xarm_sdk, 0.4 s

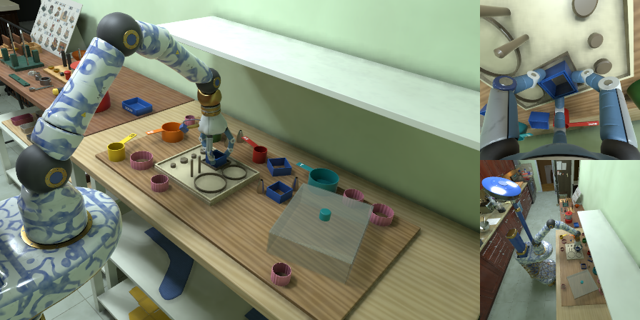R 575 -20 914, 7 -10 -99, 86 51 1, 48, tips 0 -34 146, 24 14 145, -30 16 146. Base. Camera -218 -804 1585, 65 55 -52, 68 -73 6
arm.set_servo_cartesian([575.0, -19.9, 914.0, 179.2, 6.9, 120.3])
arm.set_gripper_position(287)
arm.move_thumb(0.0, -34.2, 146.2)
arm.move_index(23.9, 13.9, 144.7)
arm.move_middle(-29.9, 16.4, 146.0)
base.move(0.0, 0.0, 0.0)

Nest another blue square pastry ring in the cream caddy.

arm.set_servo_cartesian([575.1, -19.9, 912.8, 179.2, 6.9, 120.3])
arm.set_gripper_position(312)
arm.move_thumb(0.0, -36.9, 146.5)
arm.move_index(25.2, 14.6, 144.9)
arm.move_middle(-32.3, 17.3, 146.2)
base.move(0.1, 0.0, 0.0)
